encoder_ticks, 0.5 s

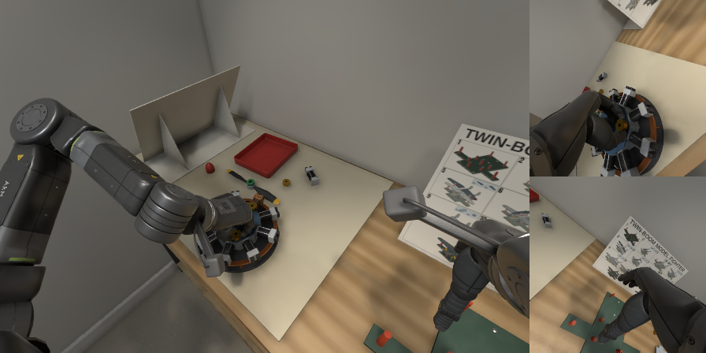R joints 114 49 -67 103 -103 98 -131, 527 -231 1074, 0 0 -100, 100 0 0, 96, tips 15 -12 123, 21 106 124, 4 106 125, -13 107 122, -28 104 102. L joints 131 39 -106 129 73 -82 77, 443 128 938, 4 23 -97, -98 18 0, 17, tips 13 -30 124, 24 -62 126, 6 -61 125, -10 -40 59, -21 -39 54. Torso joints 178. Base. Camera 282 -156 1398, 51 53 -68, 67 -74 -8
3346,2611,1289,3215,875,3168,559,96,15,-12,123,21,106,124,4,106,125,-13,107,122,-28,104,102,3544,2487,843,3521,2875,1112,2923,17,13,-30,124,24,-62,126,6,-61,125,-10,-40,59,-21,-39,54,178,0,0,2048

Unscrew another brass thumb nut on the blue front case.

3344,2612,1288,3216,874,3167,560,96,15,-12,123,21,106,124,4,106,125,-13,107,122,-28,104,102,3533,2552,847,3541,2861,1215,2739,25,14,-26,125,24,-68,127,6,-67,125,-10,-40,61,-21,-39,55,179,0,0,2048
